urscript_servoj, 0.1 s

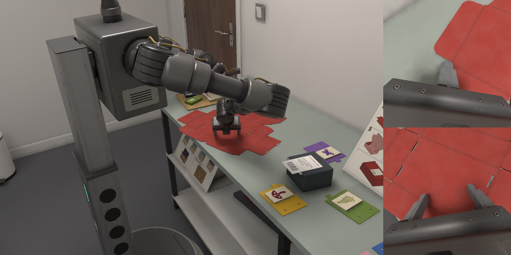R joints 65 24 -109 105 -24 -37 89, 462 -13 18, 33 49 -80, 83 -56 0, 90. L joints 61 29 -82 53 -31 1 46, 726 228 22, 51 -42 -75, -79 -58 -21, 0. Torso joints 805. Base. Camera -273 -1158 809, 39 78 -48, 87 -48 -8
servoj([1.1337, 0.4134, -1.9059, 1.8390, -0.4185, -0.6465, 1.5512]) # right
rq_move(47) # right
servoj([1.0617, 0.4990, -1.4305, 0.9234, -0.5352, 0.0147, 0.8065]) # left
rq_move(255) # left
set_torso([0.805])
set_base([0.000, 0.000, 0.0000])

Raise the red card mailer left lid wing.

servoj([1.1201, 0.4001, -1.9295, 1.7962, -0.3849, -0.6267, 1.5305]) # right
rq_move(46) # right
servoj([1.0478, 0.4710, -1.4381, 0.8620, -0.5162, 0.0419, 0.7881]) # left
set_base([0.000, 0.000, 0.0001])
